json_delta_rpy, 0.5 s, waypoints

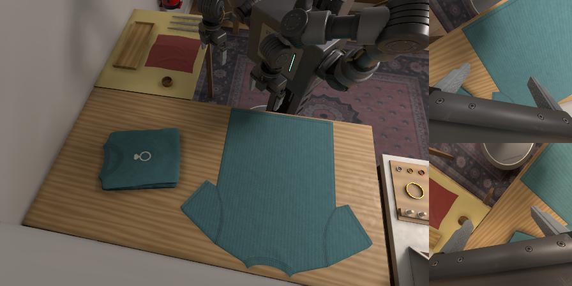R 353 -160 301, 0 0 -100, 0 100 0, 110. L 363 135 311, 0 0 -100, 0 100 0, 110. Base. Camera 837 447 1016, -28 -36 -89, -76 65 -3

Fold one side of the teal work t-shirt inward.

{"right": {"position": {"x": 0.0, "y": 0.6, "z": -0.1}}, "left": {"position": {"x": -0.5, "y": 0.7, "z": 0.0}, "rotation": {"roll": 0.0, "pitch": -0.1, "yaw": 0.0}}, "base": {"forward": 31.4, "left": -2.9, "turn_left": -10.8}}
